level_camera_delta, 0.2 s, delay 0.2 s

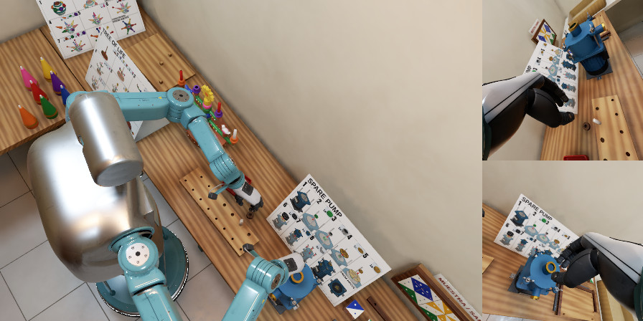R 240 1151 232, 0 100 0, 92 0 38, 20, tips 15 29 124, 21 65 125, 4 64 125. L 145 1292 478, 0 100 0, -94 0 35, 24, tips 15 -28 124, 21 -66 125, 4 -67 125. Base. Camera 1532, 9 89 45, 100 -10 0

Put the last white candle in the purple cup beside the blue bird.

R500500500500500500501t500500501i500500500m500500500 L500565498500500500501t500500500
